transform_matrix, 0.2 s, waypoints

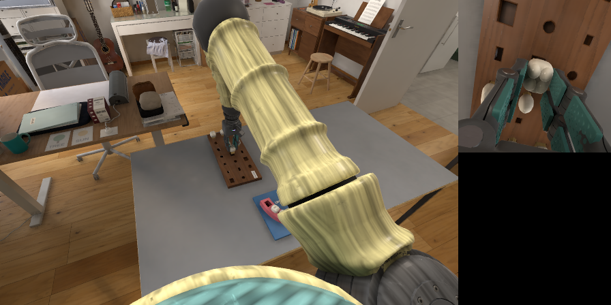R 802 -447 72, 1 0 -100, 19 98 0, 28. Base. Head -30 45. Camera 121 -42 810, 61 -35 -71, -50 -87 0
matrix: -0.981 0.194 0.005 0.802 0.194 0.981 0.002 -0.447 -0.005 0.003 -1.000 0.072; gripper: 0.028
base: 0.000 0.000 0.000
head: -0.523 0.784

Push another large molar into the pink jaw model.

matrix: -0.981 0.193 -0.007 0.755 0.193 0.981 -0.003 -0.442 0.006 -0.004 -1.000 0.136; gripper: 0.001
head: -0.525 0.784
